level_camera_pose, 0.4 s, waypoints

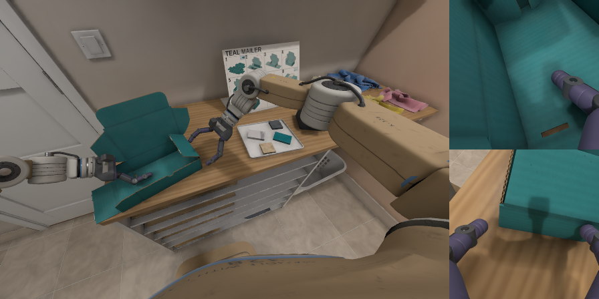R -85 426 354, -64 66 -39, -64 -18 75, 101, tips 0 -48 146, 0 69 143. L -283 452 317, 72 53 44, 29 34 -89, 62, tips 0 38 145, 0 -40 147. Base. Camera 481, 0 76 65, 100 0 0
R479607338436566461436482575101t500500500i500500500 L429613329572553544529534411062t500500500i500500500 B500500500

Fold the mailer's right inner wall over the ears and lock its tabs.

R478607337437566458433482572073i500471504 L431616329571555544529534410090t500525500i500498500
